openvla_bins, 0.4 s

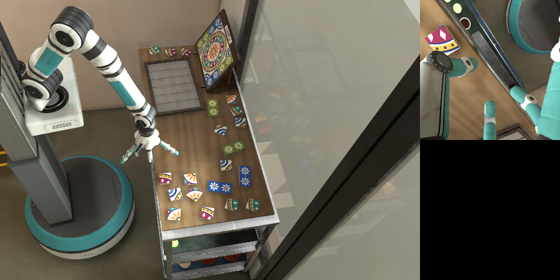R -260 49 1650, -8 55 83, -22 -82 52, 64, tips 0 -40 147, 112 -37 129, 24 32 147, -23 32 147, -112 -37 129. Base. Camera 1539, 9 -55 -83

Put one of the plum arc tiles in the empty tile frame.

131 130 129 128 127 128 104 128 128 128 128 128 128 128 128 128 128 128 128 128 128 128 180 98 107
